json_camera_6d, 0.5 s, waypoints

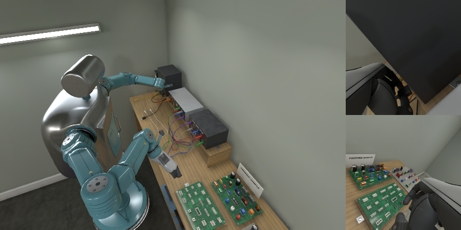R 1 263 825, 19 67 72, 68 43 -59, 11, tips 17 28 106, 18 66 108, 7 43 74. L -88 -169 1503, 15 66 73, 34 66 -67, 5, tips 16 -33 105, 18 -61 108, 7 -45 63. Base. Camera 1743, -4 -78 -62
{"right": {"position": [0.001, 0.263, 0.825], "rotation": [0.707, -0.602, 0.372, 0.681, 0.435, -0.590], "gripper": 0.011, "thumb": [0.017, 0.028, 0.106], "index": [0.018, 0.066, 0.108], "middle": [0.007, 0.043, 0.074]}, "left": {"position": [-0.088, -0.169, 1.503], "rotation": [0.929, -0.349, 0.122, 0.337, 0.663, -0.669], "gripper": 0.005, "thumb": [0.016, -0.033, 0.105], "index": [0.018, -0.061, 0.108], "middle": [0.007, -0.045, 0.063]}, "base": [0.000, 0.000, 0.000]}

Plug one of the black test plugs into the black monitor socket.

{"right": {"position": [0.002, 0.264, 0.826], "rotation": [0.707, -0.602, 0.372, 0.681, 0.435, -0.589], "gripper": 0.012, "thumb": [0.017, 0.028, 0.106], "index": [0.018, 0.066, 0.108], "middle": [0.007, 0.043, 0.073]}, "left": {"position": [-0.079, -0.169, 1.502], "rotation": [0.929, -0.351, 0.116, 0.334, 0.662, -0.672], "gripper": 0.000, "thumb": [0.021, -0.055, 0.093], "index": [0.023, -0.038, 0.092], "middle": [0.007, -0.045, 0.063]}, "base": [0.000, 0.000, 0.000]}
